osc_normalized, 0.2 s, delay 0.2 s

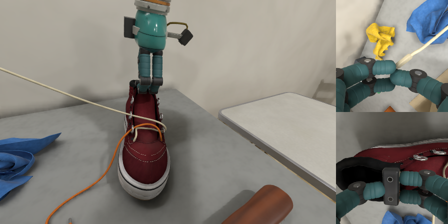R 522 -32 938, 13 16 -98, -99 -8 -15, 14, tips 0 -16 129, 12 15 131, -12 15 129. L 443 339 1124, 39 30 -87, -65 -58 -49, 0, tips 0 7 128, 12 -4 130, -12 -3 130. Base. Head -12 30. Camera 196 -18 1060, 85 -18 -50, -21 -98 0

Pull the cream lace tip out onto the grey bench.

[-0.001, -0.012, 0.020, 0.000, 0.000, 0.000, 1.00, 0.000, 0.000, 0.000, 0.000, -0.011, -0.009, 0.000, 0.003, 0.010, 0.000, 0.000, 0.000, 0.000, 0.000, 0.000, 1.00, 0.000, 0.000, 0.000, 0.000, 0.000, 0.000, 0.000, 0.000, 0.000, 0.000, 0.000, 0.000, 0.000, 0.000]
